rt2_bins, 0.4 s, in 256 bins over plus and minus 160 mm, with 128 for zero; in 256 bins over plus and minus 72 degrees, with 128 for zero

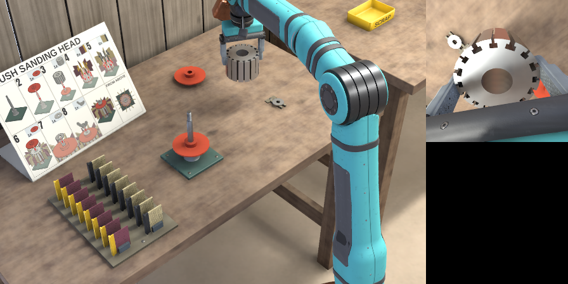R 737 -155 978, 0 0 -100, 40 92 0, 99. Camera -522 830 2025, 62 -43 -65, -59 -81 -3

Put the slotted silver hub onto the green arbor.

0 95 209 157 128 128 122 49
